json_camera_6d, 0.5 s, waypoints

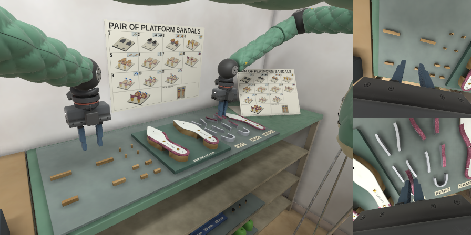R 215 -20 966, -4 93 37, 89 -14 44, 10. L -253 78 609, -4 93 37, 80 -19 57, 34. Camera 441, 4 -93 -37
{"right": {"position": [0.215, -0.020, 0.966], "rotation": [-0.463, -0.348, 0.815, 0.885, -0.140, 0.443], "gripper": 0.010}, "left": {"position": [-0.253, 0.078, 0.609], "rotation": [-0.601, -0.321, 0.732, 0.798, -0.192, 0.571], "gripper": 0.034}}

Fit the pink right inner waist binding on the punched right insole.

{"right": {"position": [0.131, 0.011, 0.873], "rotation": [-0.464, -0.346, 0.815, 0.885, -0.138, 0.445], "gripper": 0.006}, "left": {"position": [-0.254, 0.078, 0.610], "rotation": [-0.601, -0.321, 0.732, 0.798, -0.192, 0.571], "gripper": 0.034}}
